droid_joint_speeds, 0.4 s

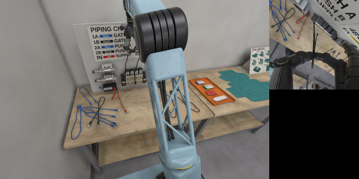R joints -12 25 -21 65 7 90 50, 768 -25 443, 2 -3 -100, 54 -84 4, 0, tips 0 -13 159, 30 95 176, 0 8 161, -30 94 176. Torso joints 469. Base. Head -16 40. Camera 21 180 750, 74 -21 -64, -28 -96 0

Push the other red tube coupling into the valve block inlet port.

[-0.06, 0.13, -0.31, -0.15, 0.15, 0.14, 1.51, 1.00, 0.000, 0.000, 0.000, 0.000, 0.000, 0.000, 0.000, 0.000, 0.000, 0.000, 0.000, 0.000, 0.000, 0.000, 0.000, 0.000, 0.00, 0.00]
